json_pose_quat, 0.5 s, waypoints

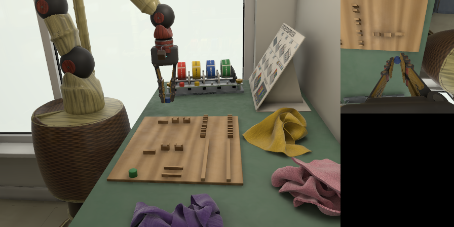R 387 -20 81, -1 -1 -100, -98 -17 1, 20. Camera 690 -1101 450, -25 90 -36, 97 24 -7
{"arm": {"position": [0.387, -0.020, 0.081], "rotation": [0.007, 0.766, -0.642, 0.001], "gripper": 0.020}}

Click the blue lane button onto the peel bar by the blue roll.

{"arm": {"position": [0.466, 0.158, 0.108], "rotation": [0.001, 0.769, -0.639, 0.000], "gripper": 0.000}}
